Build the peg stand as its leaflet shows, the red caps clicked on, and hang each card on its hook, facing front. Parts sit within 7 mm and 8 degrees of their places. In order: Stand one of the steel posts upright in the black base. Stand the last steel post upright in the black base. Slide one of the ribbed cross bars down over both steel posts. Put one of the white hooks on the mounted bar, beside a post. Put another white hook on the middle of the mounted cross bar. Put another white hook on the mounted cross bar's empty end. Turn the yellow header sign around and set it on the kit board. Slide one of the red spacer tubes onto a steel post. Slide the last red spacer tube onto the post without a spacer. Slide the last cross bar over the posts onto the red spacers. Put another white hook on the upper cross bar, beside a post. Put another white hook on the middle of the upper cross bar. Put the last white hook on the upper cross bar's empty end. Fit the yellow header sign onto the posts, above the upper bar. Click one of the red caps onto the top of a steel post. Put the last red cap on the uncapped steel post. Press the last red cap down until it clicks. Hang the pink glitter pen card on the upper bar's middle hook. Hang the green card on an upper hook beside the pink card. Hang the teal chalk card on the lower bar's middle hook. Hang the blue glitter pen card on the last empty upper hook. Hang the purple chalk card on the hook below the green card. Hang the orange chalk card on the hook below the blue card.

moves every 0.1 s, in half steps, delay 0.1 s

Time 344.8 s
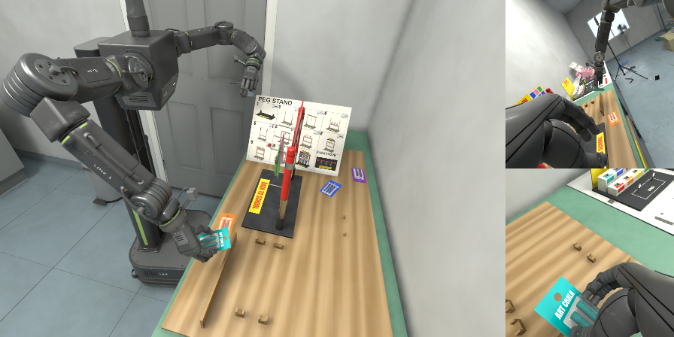C537 R473639354554568549515549414032t513517605i520561605m505561605r492536547l482535543e397546374 L497597503478594472504530595021t512477605i520443606m505443605r492466555l482467550e476558602

B523546423
B521544426
B520541430
B518539435
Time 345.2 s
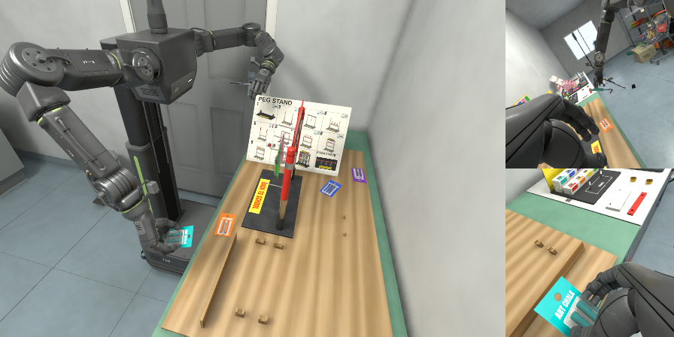C537 R451639358563569536496549413032t513517605i520561605m505561605r492536547l482535543e380545394 L507597498473593477525530592021t512477605i520443606m505443605r492466555l482467550e508558599

B516536441
B514532447
B513528454
B511524460
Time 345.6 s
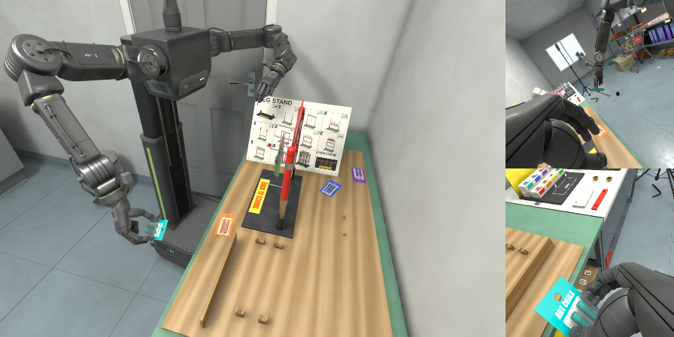C537 R436639364568569526483549414032t513517605i520561605m505561605r492536547l482535543e373545408 L513597494470593482539530587021t512477605i520443606m505443605r492466555l482467550e526558595

B509520467
B507515475
B505511483
B502506490
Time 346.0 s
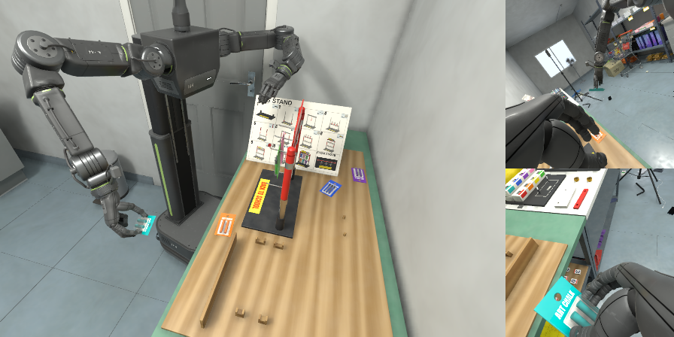C537 R428639368570569520476549416032t513517605i520561605m505561605r492536547l482535543e368545419 L516597490468593485546530583021t512477605i520443606m505443605r492466555l482467550e539558589

hold
hold
hold
hold
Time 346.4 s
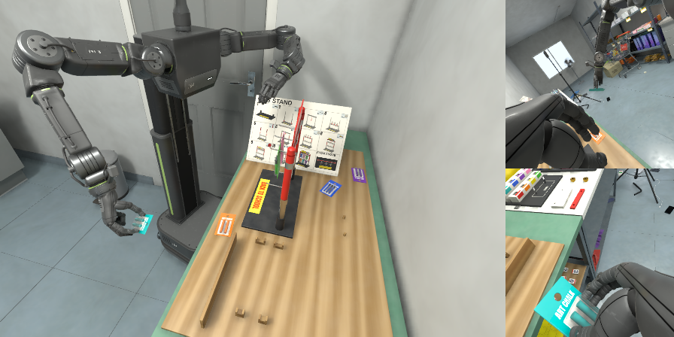C537 R426640368570568519475549417032t513517605i520561605m505561605r492536547l482535543e368545421 L515597490468594485547530583021t512477605i520443606m505443605r492466555l482467550e542558588

hold
hold
hold
hold
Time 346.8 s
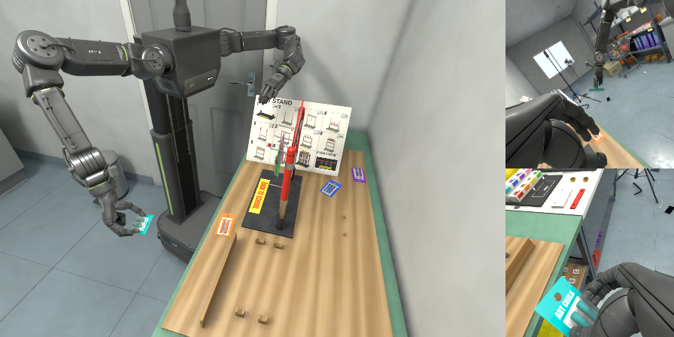C537 R427640368570569519475549417032t513517605i520561605m505561605r492536547l482535543e368545421 L516597490468593485547530583021t512477605i520443606m505443605r492466555l482467550e542558588

R515500513498500494500
R532504524497498486500
R547506535494498480500i498486496
R555508540494500476500
